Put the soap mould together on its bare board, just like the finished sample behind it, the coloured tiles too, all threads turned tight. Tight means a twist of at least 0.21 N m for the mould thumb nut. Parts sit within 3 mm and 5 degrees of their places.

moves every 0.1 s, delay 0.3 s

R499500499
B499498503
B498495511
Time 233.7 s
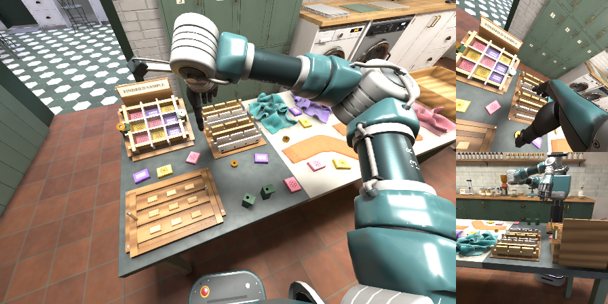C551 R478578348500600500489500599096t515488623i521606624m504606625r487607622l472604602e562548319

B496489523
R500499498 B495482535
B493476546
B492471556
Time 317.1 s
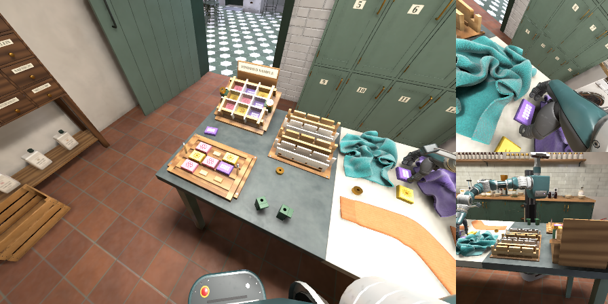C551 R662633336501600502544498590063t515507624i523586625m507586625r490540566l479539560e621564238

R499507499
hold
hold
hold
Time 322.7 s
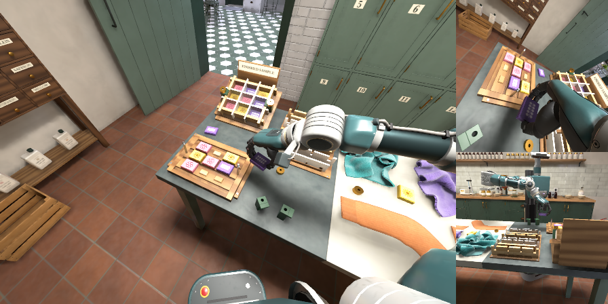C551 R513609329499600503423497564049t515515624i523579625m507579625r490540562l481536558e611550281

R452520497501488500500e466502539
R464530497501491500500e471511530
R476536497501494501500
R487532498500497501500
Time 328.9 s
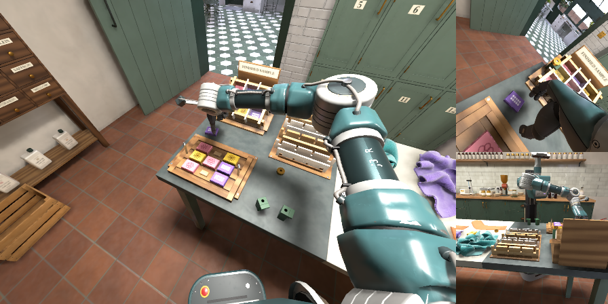C551 R481624388501600502515498599064t515507624i524586625m507586625r490540566l479539559e547558323

R498512501501502500500
hold
R500501499
hold
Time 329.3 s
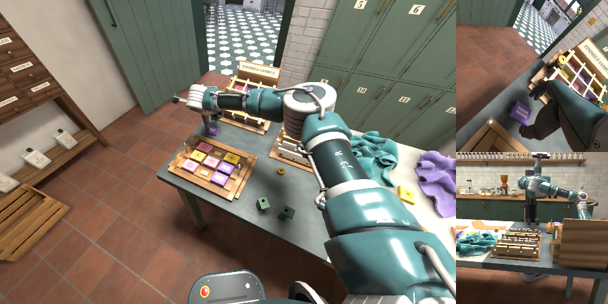C551 R477631393501600502527498596064t515507624i524586625m507586625r490540566l479539559e538562323

hold
R499500499
hold
hold
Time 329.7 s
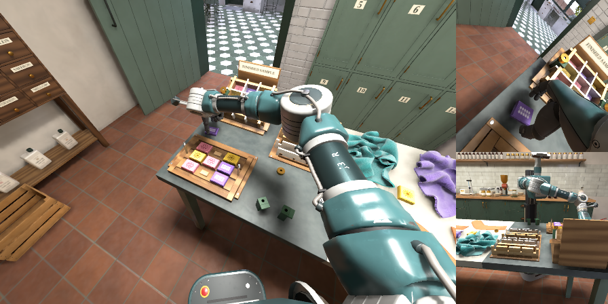C551 R477631394501600502527498596064t515507624i524586625m507586625r490540566l479539559e538562323

hold
R499504498t500506500i500494500m499495500
R499509498
R499513498t500506500
R499513499t500504500m500499500
R499511498500499500500t500510500i500496500m500496500r500500498l500500498
R499508498t500502500i500499500m500499500r499500500l500500501
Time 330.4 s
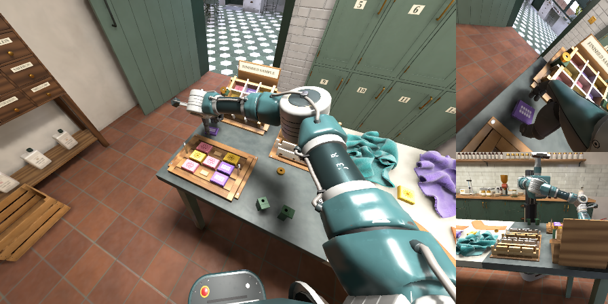C551 R477634393501600502527498596054t515512624i524580625m506582625r490540566l479539559e538564323

Rt500498500i500501500l500500501
Rr500500501
hold
hold
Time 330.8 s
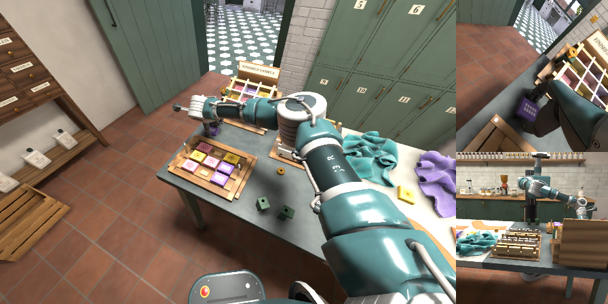C551 R477638393500600502526498596046t515518624i524578625m506580625r490540565l479539559e537566323

R499500499t500503500i500497500m500498500
Rt500506500i500495500m500496500
Rm500496500
R500500499t500505500i500495500m500496500
Rt500504500i500496500m500496500
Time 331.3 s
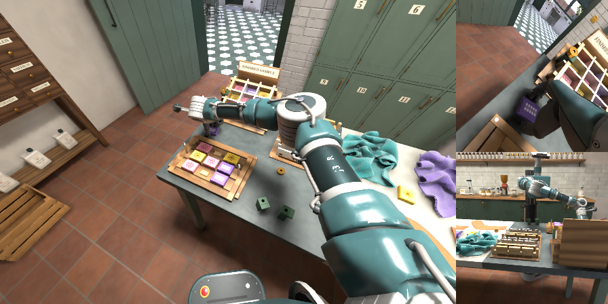C551 R477638393500600502526498596050t515514624i524579625m506580625r490540566l478539560e537566323

Rt499500500i500499500m500499500
Rt500505499i500498500m500498500l500500499
Rt501513498i499495499m500496499r500500497l500500497
Rt501520496i499491499m500492498l501500497
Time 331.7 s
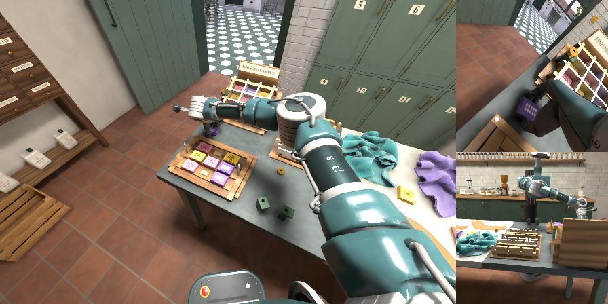C551 R477638393500600502526498596041t515518624i524574625m506574625r490540566l478539560e537566323

Ri499491498r500500497
Rt501519496i499489498m500490498r500500497l501501498
Rl501501498
Rr500500497l500500498
Rr500500497l500500498
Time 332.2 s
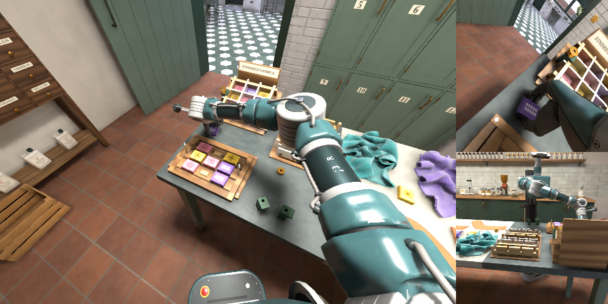C551 R477638393500600502526498596037t515521624i524573625m506573625r490540562l479540556e537566323

hold
Rt501517496i499491498m500492497r500501497l500501498
Rt501516497m500493498l500501498
Ri499492499
Rr499501499l501499502
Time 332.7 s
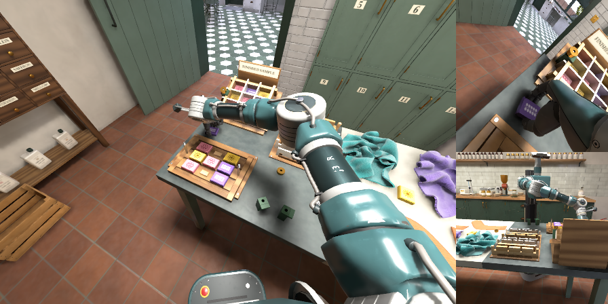C551 R477638393500600502526498596037t515521624i524573625m506573625r491541557l479541552e537566323

hold
Rt501515497
Rl501499502
hold
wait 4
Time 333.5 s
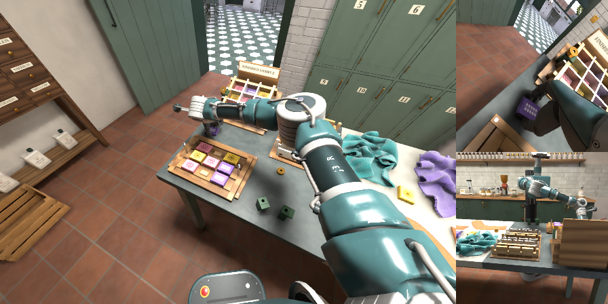C551 R477638393500600502526498596037t515521624i523573626m506573625r490542557l479539555e537566323

hold
R500491498499500500500
R500481496498501500500
R502473488497502501500e509482501
R505473476495503502500
R509474465494505502500
R511478457494507502500
R512485452494508503500
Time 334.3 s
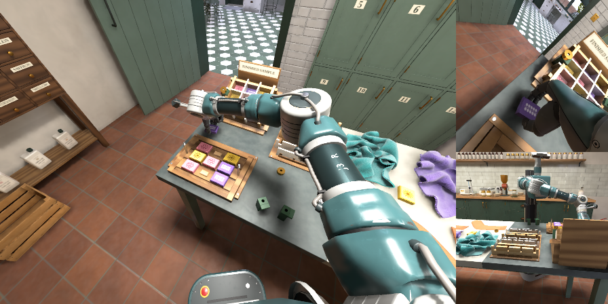C551 R477631390499600499528502596037t515521624i523573626m507573625r490542557l479539555e542560323

R512491451493507503500e526493496
R511498454493507503500
R509502461494506502500
R507508471496504501500
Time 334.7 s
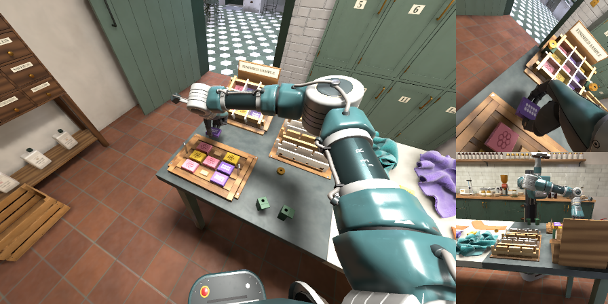C551 R482623370494599490537512592037t515521624i523573626m506573625r490542557l479539555e553556322

R504509482497502501500
R502508491
hold
R499501498
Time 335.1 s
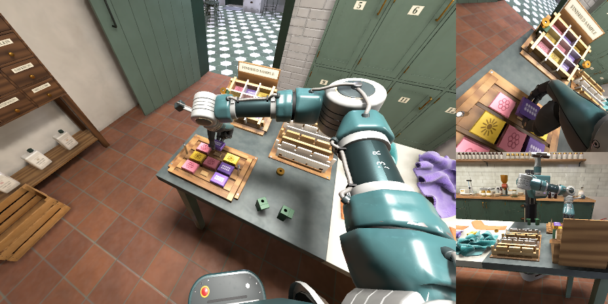C551 R486626358491598484543518589037t515521624i523573626m506573625r490542557l479539555e559558321

hold
hold
R499500499500501500500
hold
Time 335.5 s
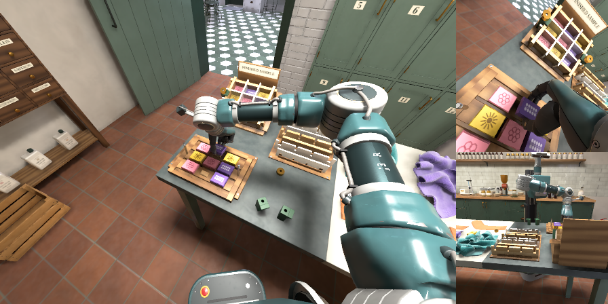C551 R486627357490598484543519588037t515521624i523573626m506573625r490542557l479539555e559559321

hold
hold
R499503499499500500500e499499501
R499507499498501500500
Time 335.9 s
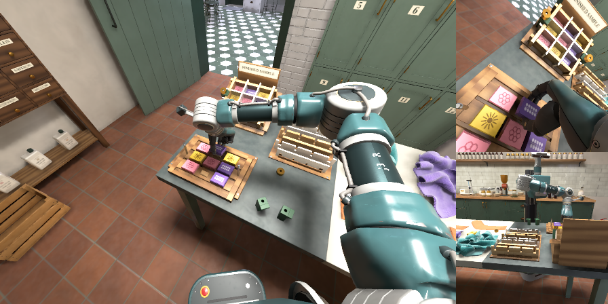C551 R486627357490598484544519588037t515521624i523573626m506573625r490542557l479539555e559559321

R499509499499501500500
R499508499
R499508499
R499507499
R499505499
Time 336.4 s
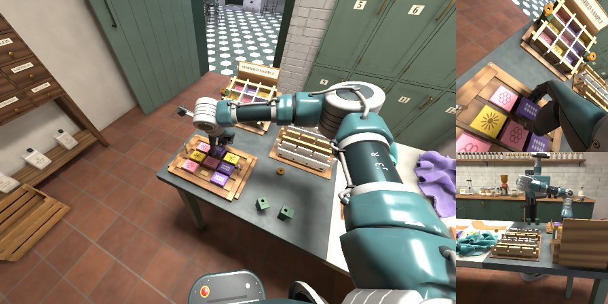C551 R486630357490598482544521587037t515521624i523573626m506573625r490542557l479539555e558559321

R500502499
R500501499
hold
hold
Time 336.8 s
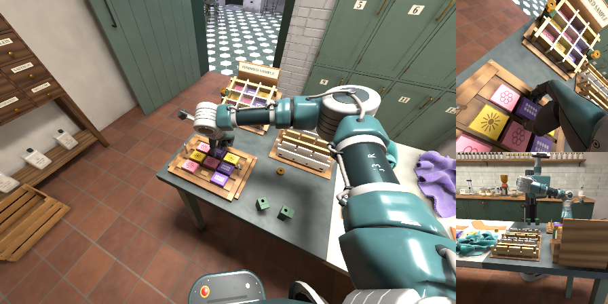C551 R486632357490598482544520587037t515521624i523573626m506573625r490542557l479539555e558561321

R499499499t500508499i500496499m500496499l500499501
Rt500501500i500500501m500499500l500500501
Rt500499500i500501500m500501500l500501500
R499499499t500499500i500502500m500502500l500501500
Rt500498500i500502500m500502500
R499497499t500498500i500503500m500503500
R499488498t500494500i500505500m500505500r500500502l501500501
R501478498r501497504l501500502
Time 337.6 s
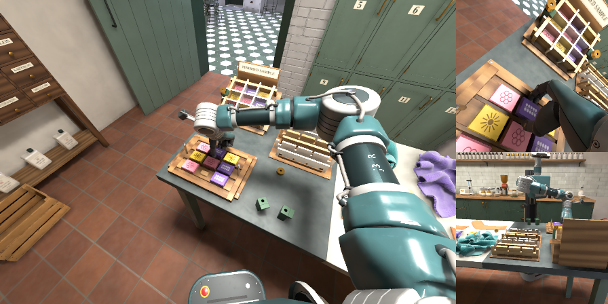C551 R486632357490598482544520587041t515519624i524575626m507575625r490542557l478539555e558561321

R508474497501502500500r500499506l501499502
R518478494501506499500t500499500l500500502e517486495
R533484490502510499500r500499503l500500502e527487491
R546490487502513498500r500500502
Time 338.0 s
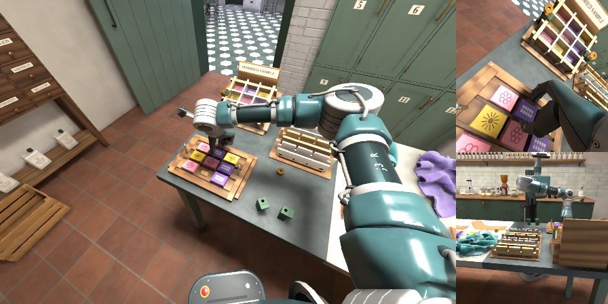C551 R487626357490598483545520587051t515513624i524580626m507580625r490540561l479539557e560558320

R553493484501515498500r500500502
R555494484501517498500r500500502
R555494484501517498500r500500502e540496478
R556495484501517498500e540495475
